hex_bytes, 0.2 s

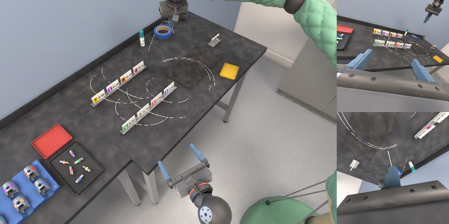R 10 579 883, -8 95 29, -96 0 -27, 0. L 25 671 288, -45 21 87, 88 -8 47, 110. Camera 826, -1 82 57, 100 1 0

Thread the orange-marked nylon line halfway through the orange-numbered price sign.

716A1B7377F37FD7D2FF18017FA7F7801800800000
